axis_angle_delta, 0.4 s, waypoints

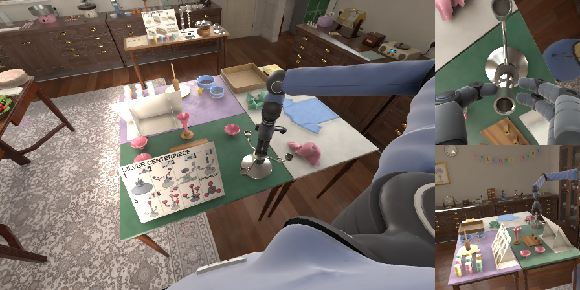R 567 -495 170, 0 -1 -100, -75 66 -1, 34, tips 0 -29 158, 15 28 161, -15 27 160. Base. Head -24 49. Camera 124 -67 878, 60 -25 -76, -41 -91 -2

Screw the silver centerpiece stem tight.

position: -0.1 -0.2 0.0; rotation: -0.01 0.01 1.00 44.4; gripper: 3.4; thumb: 0.0 0.0 0.0; index: 0.0 0.0 0.0; middle: 0.0 0.0 0.0
base: 0.0 0.0 0.0
